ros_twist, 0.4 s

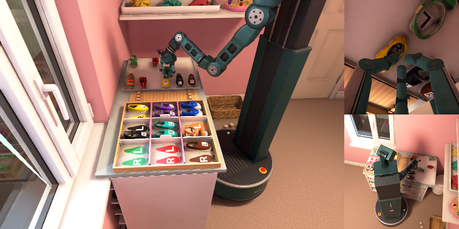R 340 -385 56, -1 -3 -100, -97 24 0, 14, tips 0 -15 153, 13 8 153, -13 7 153. Base. Camera 822 732 758, -31 -69 -65, -91 42 -1

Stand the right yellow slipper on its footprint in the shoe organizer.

twist: {linear: {x: -0.001, y: 0.000, z: -0.045}, angular: {x: 0.00, y: 0.00, z: 0.00}}
gripper: {position: 0.004}
thumb: {thumb_x: 0.000, thumb_y: 0.016, thumb_z: 0.000}
index: {index_x: -0.011, index_y: -0.008, index_z: 0.000}
middle: {middle_x: 0.013, middle_y: -0.009, middle_z: 0.000}
cmd_vel: {linear: {x: 0.000, y: 0.000}, angular: {z: 0.000}}
